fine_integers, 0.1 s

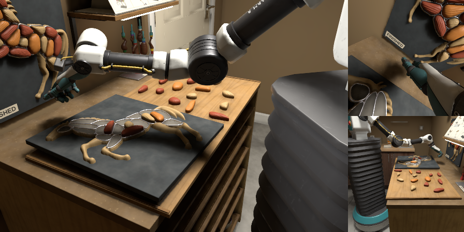R 572 -513 76, -1 0 -100, 76 -65 -1, 0, tips 65 95 80, 23 80 104, 5 84 111, -13 79 106, -32 69 91. Base. Camera 419 343 471, -17 -86 -47, -98 20 -1
57187,-51315,7624,-28495,-13141,71,0,6479,9522,8000,2338,8037,10447,450,8418,11110,-1338,7878,10582,-3169,6895,9117,0,0,0

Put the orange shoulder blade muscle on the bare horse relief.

57347,-50256,6709,-27536,-14340,370,0,6479,9519,8001,2340,8024,10443,448,8451,11176,-1342,7879,10577,-3207,6929,9130,3,4,1
